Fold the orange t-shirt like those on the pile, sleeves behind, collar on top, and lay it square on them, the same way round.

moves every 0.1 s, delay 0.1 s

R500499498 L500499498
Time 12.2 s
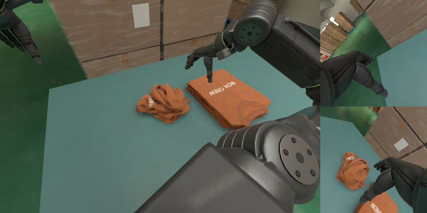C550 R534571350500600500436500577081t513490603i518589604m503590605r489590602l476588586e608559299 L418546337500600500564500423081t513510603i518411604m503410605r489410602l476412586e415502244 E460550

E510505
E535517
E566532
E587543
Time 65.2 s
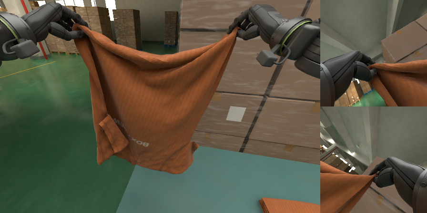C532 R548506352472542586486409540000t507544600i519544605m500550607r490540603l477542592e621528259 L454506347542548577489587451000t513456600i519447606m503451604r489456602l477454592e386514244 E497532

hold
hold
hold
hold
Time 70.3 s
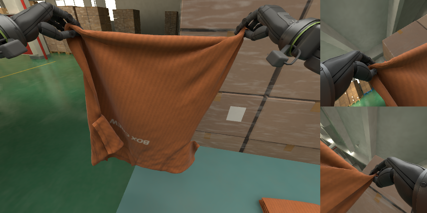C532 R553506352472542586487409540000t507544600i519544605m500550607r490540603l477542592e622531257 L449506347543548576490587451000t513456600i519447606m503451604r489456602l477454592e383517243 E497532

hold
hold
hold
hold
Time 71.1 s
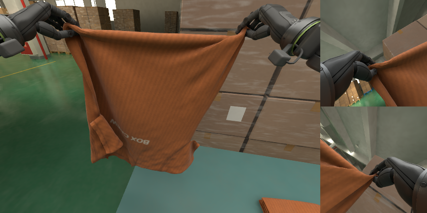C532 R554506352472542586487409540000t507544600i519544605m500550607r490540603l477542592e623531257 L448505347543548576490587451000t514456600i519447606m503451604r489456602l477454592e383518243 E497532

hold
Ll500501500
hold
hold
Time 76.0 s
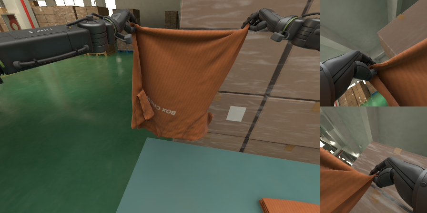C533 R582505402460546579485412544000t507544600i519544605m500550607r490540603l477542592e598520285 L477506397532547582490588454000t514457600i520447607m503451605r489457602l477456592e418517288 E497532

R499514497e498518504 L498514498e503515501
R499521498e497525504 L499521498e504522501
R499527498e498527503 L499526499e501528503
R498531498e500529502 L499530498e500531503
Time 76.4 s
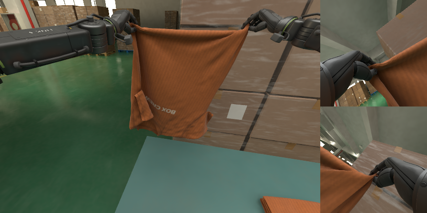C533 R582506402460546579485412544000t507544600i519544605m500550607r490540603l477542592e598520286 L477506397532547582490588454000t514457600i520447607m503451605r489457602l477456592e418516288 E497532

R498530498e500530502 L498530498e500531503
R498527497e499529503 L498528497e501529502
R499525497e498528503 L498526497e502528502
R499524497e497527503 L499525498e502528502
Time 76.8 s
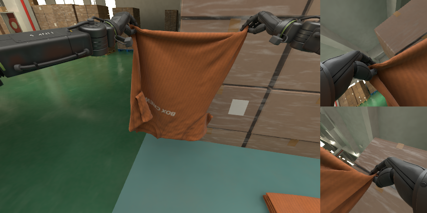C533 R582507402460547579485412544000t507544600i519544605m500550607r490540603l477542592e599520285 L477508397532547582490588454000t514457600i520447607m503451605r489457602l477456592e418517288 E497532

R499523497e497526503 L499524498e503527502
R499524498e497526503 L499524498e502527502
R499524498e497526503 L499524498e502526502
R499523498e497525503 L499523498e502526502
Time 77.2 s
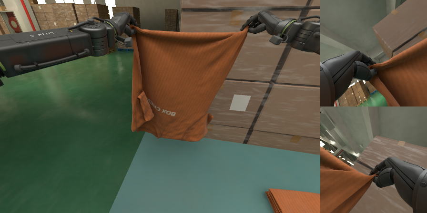C533 R582507402460546579485412544000t507544600i519544605m500550607r490540603l477542592e599520285 L477508397532547582490588454000t514457600i520447607m503451605r489457602l477456592e418517289 E497532

R499522497e497525503 L499522498e503525502
R498522497e497525503 L498522498e503526502
R498524497e497527503 L498524498e502527502
R498524498e497527503 L498525498e502527502
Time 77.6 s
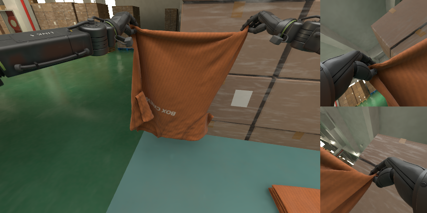C533 R582507402460546579485412544000t507544600i519544605m500550607r490540603l477542592e599520285 L477507397532547582490588454000t514457600i520447607m503451605r489457602l477456592e418517289 E497532

R499525498e497527503 L499525498e502527502
R499525498e497527503 L499525498e502527502
R499525498e497527503 L499525498e502528502
R499524497e497526503 L499524498e502527502
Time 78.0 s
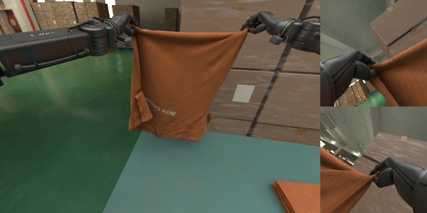C533 R582507402460546579485412544000t507544600i519544605m500550607r490540603l477542592e599520285 L477508397532547582490588454000t514457600i520447607m503451605r489457602l477456592e418517289 E497532

R499520498e495525504 L499520498e504524501
R498515497e494521504 L499515498e505519500
R498508498
hold
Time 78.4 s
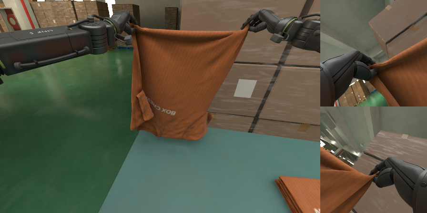C533 R582506402460546579485412544000t507544600i519544605m500550607r490540603l477542592e598520285 L477506397532547582490588454000t514457600i520447607m503451605r489457602l477456592e418516288 E497532

hold
L498500497
hold
hold
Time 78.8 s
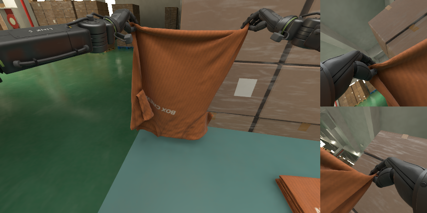C533 R582505402460546579485412544000t507544600i519544605m500550607r490540603l477542592e598520286 L477506397532547582490588454000t514457600i520447607m503451605r489457602l477456592e419516288 E497532

hold
R500508493499500500500 L499508494499500501500
R500517488497500499500 L499517489497500501500
R500530481495500498500 L500530482495500501500
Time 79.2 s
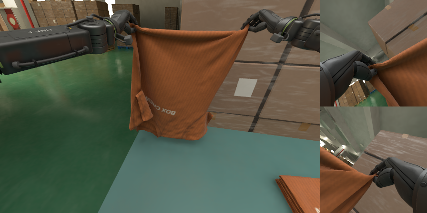C533 R582507402460547579485412545000t507544600i519544605m500550607r490540603l477542592e599521285 L477507396532547582490588453000t514457600i520447607m503451605r489457602l477456592e418517288 E497532

R500539476493500498500 L500539477493500501500
R500547473492500497500 L500546474492500502500
R500549473491500497500 L500548473492500502500e483507493
R500549473491500497500 L500549473492500502500
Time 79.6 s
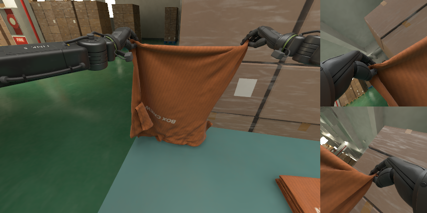C533 R582521394462554575483416552000t507544600i519544605m500550607r490540603l477542592e608523277 L478521389531554578488584447000t514457600i520447607m503451605r489457602l477456592e411519286 E497532

R500549472491500498500 L500549473491500502500t504476484
R500549472491499497500 L501549472491500502500
R500548471491499497500 L501549472491500502500e488509497
R500549472491499497500 L500548472491500502500e489509497
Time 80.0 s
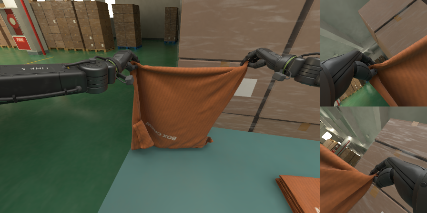C533 R583538385464562569481422560000t507544600i519544605m500550607r490540603l477542592e616528269 L478538380529562573487578439000t514457600i520447607m503451605r489457602l477456592e406522284 E497532

R500548472491500497500 L500548472491500502500e491509498
R500548472491500497500 L500548472491500502500e492511499
R500548471491500497500 L501548472491500502500e492512500
R500548471491499497500 L501548472491500502500e493513501
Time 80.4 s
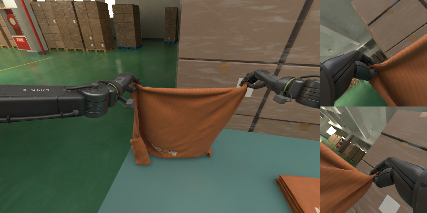C532 R583555376466570563479429567000t507544600i519544605m500550607r490540603l477542592e621532262 L478556370528570566485571431000t514457601i520447607m503451605r489457602l477456592e402526283 E497532

R500548471491499497500 L501548471491500502500e494513502
R500548471491499497500 L501548470491500502500e495513503
R500547470491500497500 L501547470491501502500e496514503
R500546469491500497500 L500547470490500502500e497514504
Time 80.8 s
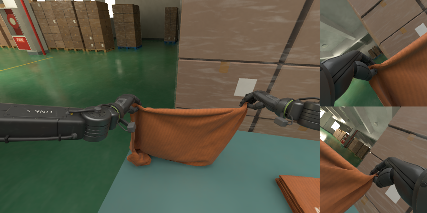C532 R583573366468577555476437574000t507544600i519544605m500550607r490540603l477542592e624537256 L479573360526577559484563424000t514457601i520447607m503451605r489457602l477456592e399531284 E497532

R501546468491500497500 L501546469490500502500e499514505
R500545468490500496500 L501545468490500503500e502512506
R500545467489500495500 L501545467489500504500
R500543466489500495500 L501544466489499504500
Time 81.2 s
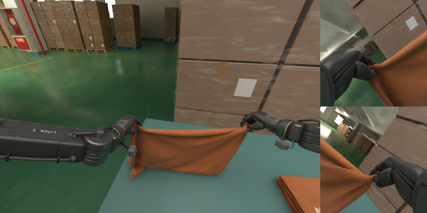C532 R584589355471584547474446580000t507544600i519544605m500550607r490540603l477542592e627542250 L480589350524584549482554418000t514457601i520447607m503451605r489457602l477456592e399536285 E497532

R501543465489500495500 L501544466489499504500e506513509
R501543464489501495500 L502544465489499504500e503520509
R501543464489501495500 L502544465489500504500e502526508
R501543464489501494500 L501544465489500504500
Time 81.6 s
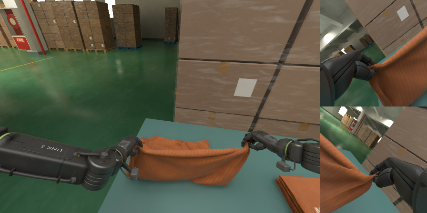C532 R584605343477590536472458587000t507544600i519544605m500550607r490540603l477542592e628543246 L480605338519590538481542411000t514457601i520447607m503451605r489457602l477456592e400541288 E497532

R501543464489500494500 L501544466489499504500
R500544465489500494500 L501544467489499504500
R501545466489501494500 L502545468489499505500e513522512
R500546467490501493500e502506501 L502546469490499506500e516522513
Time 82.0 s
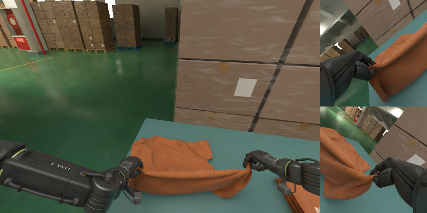C532 R585621332483595525470471591000t507544600i519544605m500550607r490540603l477542592e629545244 L481621326514595526480529406000t514457601i520448607m503451605r489457602l477456592e401550291 E497532

R500547468491501493500e502517501 L502546469491499506500e520524514
R500547468492501492500 L501547470491499507500e519527512
R500546470492501492500 L501546471491499507500e519529510
R500540474493500493500 L501540476492500506500e517524508
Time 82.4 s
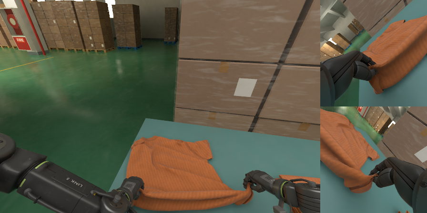C532 R585637321491599515470483594000t507544600i519544605m500550607r490540603l477542592e629550244 L481637315507599516480517404000t514457601i520448607m503451605r489457602l477456592e407559295 E497532

R500531480494500495500m504485493 L501531481494500504500
R499518487496500497500 L500518489
L499508494
hold
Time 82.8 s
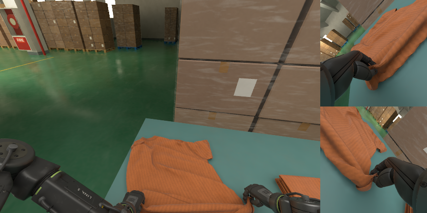C532 R585648315497600508470491595000t507544600i519544605m501550607r490540603l477542592e629557244 L482647310502600509479509403000t514457601i520448607m503451605r489457602l477456592e412567297 E497532

hold
hold
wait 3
R499499500
hold
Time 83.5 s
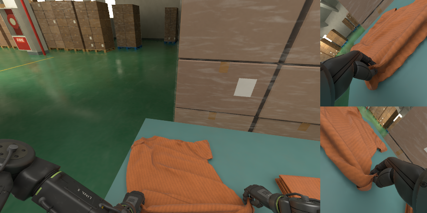C532 R585648315497600508469492595000t507544600i519544605m502550607r490540603l477542592e629557244 L482648309502600509479509403000t514457601i520448607m503451605r489457602l477456592e412567297 E497532

hold
hold
E499503
E491519
E478548
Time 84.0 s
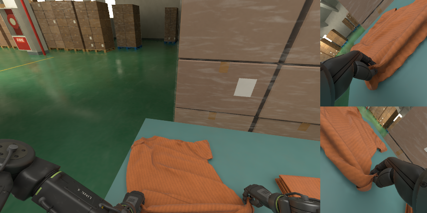C533 R585648315497600508469492595000t507544600i519544605m502550607r490540603l477542592e629557245 L481648309502600509479509403000t514457601i520448607m503451605r489457602l477456592e412567297 E497532

E464577
E457593
E461585
E474557
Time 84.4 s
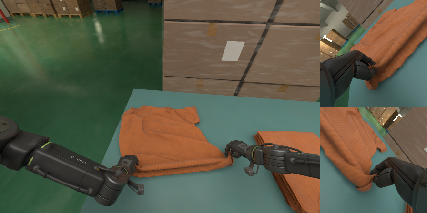C547 R575642327496600508459491591000t507544600i519544605m502550607r490540603l477542592e627552262 L472642309501600509491509401000t514457601i520448607m503451605r489457602l477456592e405562289 E490547

hold
hold
hold
hold
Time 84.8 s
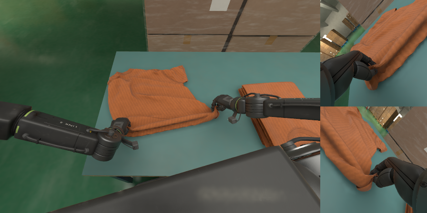C558 R566639336496600507451491587000t507544600i519544605m502550607r490540603l477542592e623549276 L465639310500600509500509400000t514457601i520448607m503451605r489457602l477456592e400558284 E485558

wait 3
Lt502483491i497521492m501507497r500499500l500499500
Lt500499499i498511496m500503499r500496500l500496500
Lt499511503i498504498m501500500r500494500
Lt498513503l500495500
Lt498513503
